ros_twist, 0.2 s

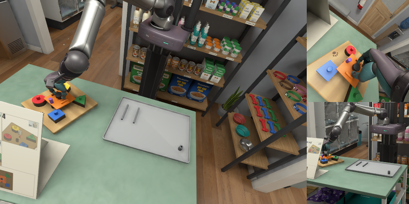R 662 -215 78, 0 0 -100, 5 -100 0, 18, tips 17 25 124, 15 71 125, 6 44 72, -10 41 64, -21 40 57. Base. Camera 997 253 633, -69 -11 -72, -36 91 21

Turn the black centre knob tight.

twist: {linear: {x: 0.000, y: 0.000, z: 0.000}, angular: {x: 0.00, y: 0.00, z: 0.00}}
gripper: {position: 0.020}
thumb: {thumb_x: -0.051, thumb_y: 0.004, thumb_z: 0.000}
index: {index_x: 0.042, index_y: -0.007, index_z: 0.000}
middle: {middle_x: 0.000, middle_y: 0.000, middle_z: 0.000}
ring: {ring_x: 0.000, ring_y: 0.000, ring_z: 0.000}
little: {little_x: 0.000, little_y: 0.000, little_z: 0.000}
cmd_vel: {linear: {x: 0.000, y: 0.000}, angular: {z: 0.00}}
